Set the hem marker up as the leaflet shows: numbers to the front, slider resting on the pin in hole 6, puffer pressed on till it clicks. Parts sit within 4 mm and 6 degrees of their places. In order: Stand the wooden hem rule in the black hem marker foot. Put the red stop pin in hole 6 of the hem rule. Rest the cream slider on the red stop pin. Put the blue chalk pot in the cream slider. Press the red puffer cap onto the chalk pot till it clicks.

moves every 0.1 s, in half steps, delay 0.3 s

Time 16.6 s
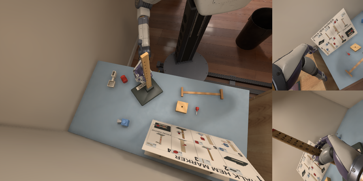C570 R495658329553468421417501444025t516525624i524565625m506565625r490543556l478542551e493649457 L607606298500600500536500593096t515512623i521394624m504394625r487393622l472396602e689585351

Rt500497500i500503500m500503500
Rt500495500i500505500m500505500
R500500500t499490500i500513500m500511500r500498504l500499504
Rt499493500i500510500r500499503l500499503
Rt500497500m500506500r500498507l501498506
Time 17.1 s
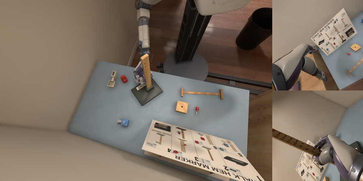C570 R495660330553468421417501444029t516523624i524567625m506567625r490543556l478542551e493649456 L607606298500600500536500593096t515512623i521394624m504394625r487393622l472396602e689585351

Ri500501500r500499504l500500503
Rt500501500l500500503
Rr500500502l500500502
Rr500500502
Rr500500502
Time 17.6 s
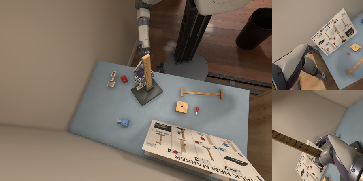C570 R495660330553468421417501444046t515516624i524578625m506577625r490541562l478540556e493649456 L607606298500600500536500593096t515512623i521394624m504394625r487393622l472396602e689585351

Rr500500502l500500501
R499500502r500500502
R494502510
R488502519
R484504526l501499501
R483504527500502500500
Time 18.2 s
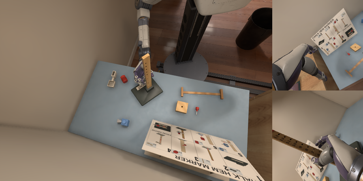C570 R495660330553468421417501444046t515516624i524578625m506577625r490540566l478540559e493649456 L607606298500600500536500593096t515512623i521394624m504394625r487393622l472396602e689585351

R487504520
hold
L500500500
hold
hold
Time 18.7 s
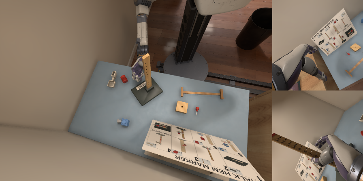C570 R492661335552469421417501445046t515516624i524578625m506577625r490540566l479539560e492645459 L607606298500600500536500593096t515512623i521394624m504394625r487393622l472396602e689585351

Rt500499500i500501500
Rt500493501i498508501m499491497
Rt500483501i495518501m499475480
Rt500476499i493522499m499468460
Rt500478497i494520497m500478460
Ri498512497m501491473
Rt500494499i498505499m501499488
Rm501499494
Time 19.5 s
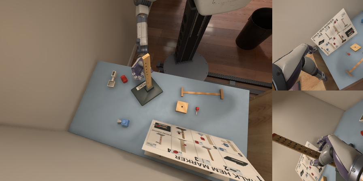C570 R492661335552469421417501445057t515501626i520594627m505553605r490540566l479539560e492645459 L607606298500600500536500593096t515512623i521394624m504394625r487393622l472396602e689585351

Ri498500500m500500496
Rt500508502i499492502
R505504508499500506500t500517502i499483502
R510506518495500516500i500488501e511500509
R515510528494502525500t500511500i500489500e513498513
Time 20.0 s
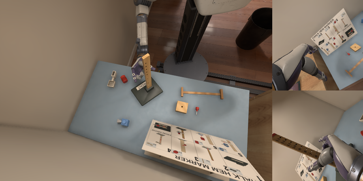C570 R492661335552469421417501445072t515488623i516606624m506544576r490540566l479539560e492645459 L607606298500600500536500593096t515512623i521394624m504394625r487393622l472396602e689585351

R517512534491502530500t500508499i500490499e510498514
R522518540489502538500t500510499i500488500
R526520545486500545500t500511500i500488500
R533520549486500553500t500511500i500489500
R534520547485500554500t500509500i500495500
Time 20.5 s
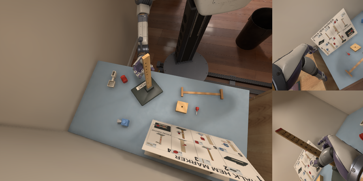C570 R494663340556473421417487446044t515506625i515587625m506544575r490540566l479539560e494645461 L607606298500600500536500593096t515512623i521394624m504394625r487393622l472396602e689585351

R538522545486500557500t500498500
R539520540485498559500t500502499i500494499m500500499r500500499l500500499
R538520533485496559500t500502500i500497500r499500500l500501500
R540518527486496557500t500507499i500495499r500500499l500500499
R542516519488494558500t500502500i500501500r500500501l500500501
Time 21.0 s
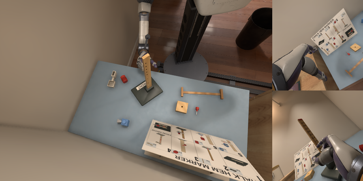C570 R503669351563491423432447450024t515520624i515574625m506544575r490540566l479539560e497644465 L607606298500600500536500593096t515512623i521394624m504394625r487393622l472396602e688586351

R545514511489494559500t500505499i500494499r501500500l500499500
R546512498492492559500t500500501i500501501m500500501r500500501
R549510486495492558500t500505499i500495499m500500499r500500499l500500499
R549508469497490557500t500498501i500503501m500500501r499500500l501500500
R551506456499488558500
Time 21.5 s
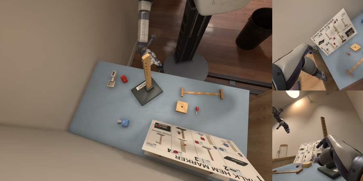C570 R514674358564518425474413457017t515524624i515568625m506544574r490540566l479539560e497642467 L607606298500600500536500593096t515512623i521394624m504394625r487393622l472396602e688586351

R555504445501486559500m500500501l500500501
R557502439502486558500
R559502435502486558500
R560502434502486558500
R559504435502486558500
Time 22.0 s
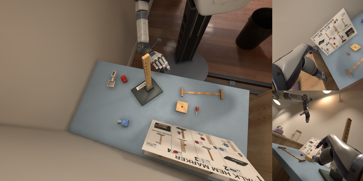C570 R526677350556544430518411458019t515523625i515571626m506544574r490540566l479539559e490641463 L607606298500600500536500593096t515512623i521394624m504394625r487393622l472396602e688585351

R562504435499486558500
R557504439499486551500
R553502445499488547500
R546502453499488539500
R536502461498490534500
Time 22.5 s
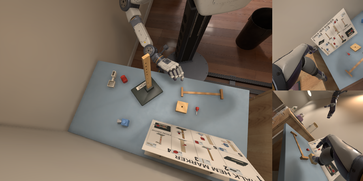C570 R540679334536568436564432463020t515522625i515571626m506544574r490540566l478539560e471638441 L607606298500600500536500593096t515512623i521394624m504394625r487393622l472396602e688585351

R527502467499492528500
R522502471500494526500
R521502473500494526500
R526504469499494528500e514494424
R532506463500490531500e524510428 L500500500
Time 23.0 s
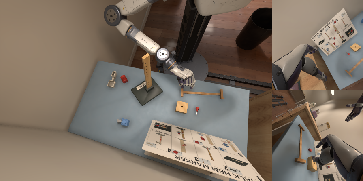C570 R550680323518576437585457472020t515522625i515571626m506544574r490540566l478539560e457626404 L607606298500600500536500593096t515512623i521394624m504394625r487393622l472396602e688585351

R540508459500488535500e533522424
R542510455498488537500
R543514454499488539500
R538518453498488537500
R535522456499490532500
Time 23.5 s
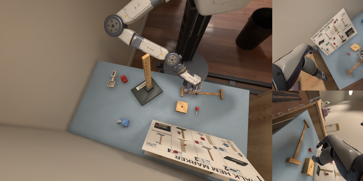C570 R556682314502578438595480478020t515522625i515571626m506544574r490540566l478539560e461624383 L607606298500600500536500593096t515512623i521394624m504394625r487393622l472396602e688585351

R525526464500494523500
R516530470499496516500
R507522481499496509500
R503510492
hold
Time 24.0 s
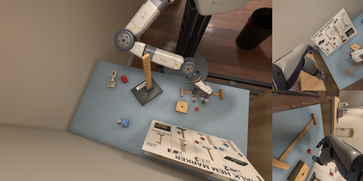C570 R564687303485576436599508486020t515522625i515571626m506544574r490540566l478539560e473630366 L607606298500600500536500593096t515512623i521394624m504394625r487393622l472396602e688585351

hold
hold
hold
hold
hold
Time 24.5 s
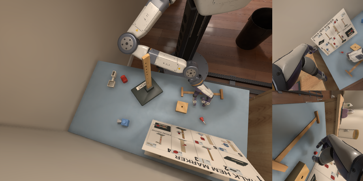C570 R565690300483575436599512488020t515522625i515571626m506544574r490540566l478539560e476632363 L607606298500600500536500593096t515512623i521394624m504394625r487393622l472396602e688585351

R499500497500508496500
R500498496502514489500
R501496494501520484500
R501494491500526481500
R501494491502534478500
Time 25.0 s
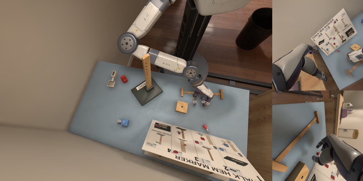C570 R565690300483575436598511486020t515522625i515571626m506544574r490540566l478539560e476632364 L607606298500600500536500593096t515512623i521394624m504394625r487393622l472396602e688585351

R501494491502540473500
R502494489503544469500
R501492487502548466500
R500492486500548465500
R500492488500550465500
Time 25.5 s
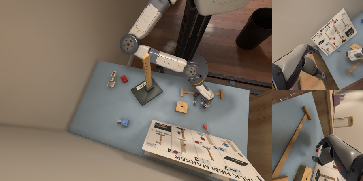C570 R565688298481580443591492459020t515522625i515571626m506544574r490540566l478539560e478641370 L607606298500600500536500593096t515512623i521394624m504394625r487393622l472396602e688585351

R500492488502548466500
R501492487502550466500e539546524
R498492487502550466500
R500494488500550465500
R500494488500548465500
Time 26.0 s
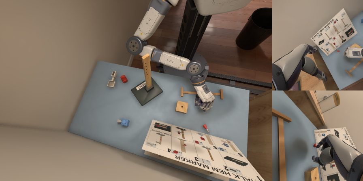C570 R565687296484586451564471428020t515522625i516571626m506544574r490540566l478539560e484651376 L607606298500600500536500593096t515512623i521394624m504394625r487393622l472396602e688585351

R500494488502548463500
R497494489500548465500
R497496489500550465500e559536518
R498498487500550465500
R500500486500548465500
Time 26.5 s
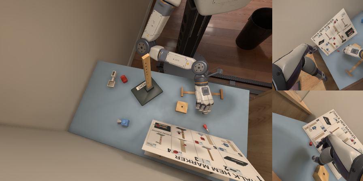C570 R565685293492591458518460410020t515522625i516571626m506544574r490540566l478539560e496662382 L607606298500600500536500593096t515512623i521394624m504394625r487393622l472396602e688585351

R500504486503548464500
R501504487500548465500
R501508487500550465500
R501510487500550465500e555508491
R500510486503548464500e526494469
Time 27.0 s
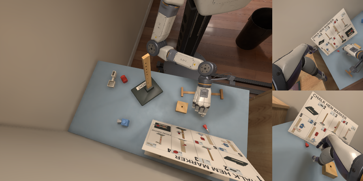C570 R565685290504592460468464413020t515522625i516571626m506544574r490540566l478539560e512670386 L607606298500600500536500593096t515512623i521394624m504394625r487393622l472396602e688585351

R501510484502548466500e508486453
R501510484501546468500e507486455
R501510487501544468500e509486459
R502508489502538471500e509488466
R502508489501534475500e512490472
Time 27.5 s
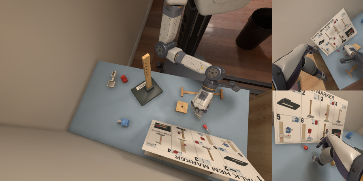C570 R566687286515589458426482435020t515522625i516571626m506544574r490540566l478539560e523671383 L607606298500600500536500593096t515512623i521394624m504394625r487393622l472396602e688585351

R502508489501530479500e518494483
R501508491502524482500
R501506494501520487500
R500504496502514489500
R499502497500508493500
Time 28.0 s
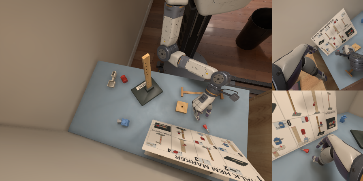C570 R567689283520585452407502463020t515522625i516571626m506544574r490540566l478539560e526669375 L607606298500600500536500593096t515512623i521394624m504394625r487393622l472396602e688585351

hold
hold
hold
hold
R503498488507500504500
